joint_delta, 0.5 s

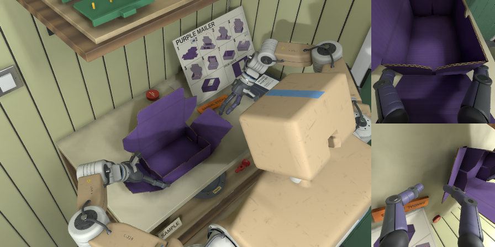R joints 102 49 -118 74 -47 37 35, 488 -305 73, 11 55 -82, -8 83 55, 41, tips 0 -29 146, 0 29 146. L joints 75 25 -87 62 -48 30 130, 486 69 29, -1 -78 -63, -100 1 0, 126, tips 0 84 140, 0 -81 141. Torso joints 485. Base. Camera -123 451 1053, 50 -45 -74, -67 -75 0

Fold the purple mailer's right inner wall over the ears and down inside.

R459495501480527490487501t500501500i500500500 L499500500501501499500500t500502499i500497499 B500500500
